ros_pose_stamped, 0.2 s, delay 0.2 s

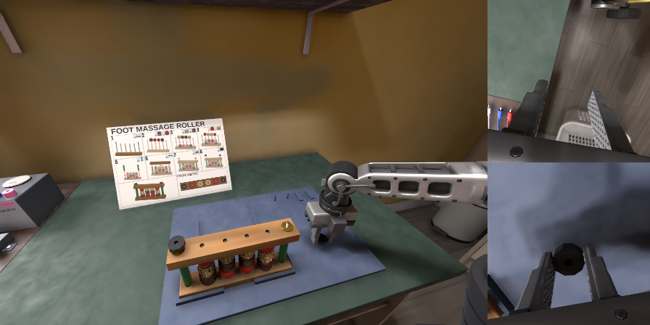R 297 -391 778, 0 0 -100, -42 -91 0, 30. L 293 266 1014, 0 0 -100, -98 21 0, 44. Base. Camera 119 -43 1217, 76 -41 -51, -48 -88 0
right_pose: {position: {x: 0.2972, y: -0.3908, z: 0.7783}, orientation: {x: 0.977, y: -0.214, z: 0.000, w: 0.000}}
right_gripper: {position: 0.0302}
left_pose: {position: {x: 0.2933, y: 0.2655, z: 1.0142}, orientation: {x: 0.627, y: -0.779, z: 0.001, w: 0.000}}
left_gripper: {position: 0.0440}
base: {forward: 0.0000, left: 0.0000, turn_left: 0.000}

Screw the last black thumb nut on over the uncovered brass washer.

right_pose: {position: {x: 0.2996, y: -0.3495, z: 0.8616}, orientation: {x: 0.987, y: -0.162, z: 0.001, w: 0.000}}
right_gripper: {position: 0.0223}
left_pose: {position: {x: 0.3134, y: 0.1813, z: 1.0002}, orientation: {x: 0.607, y: -0.795, z: -0.001, w: 0.000}}
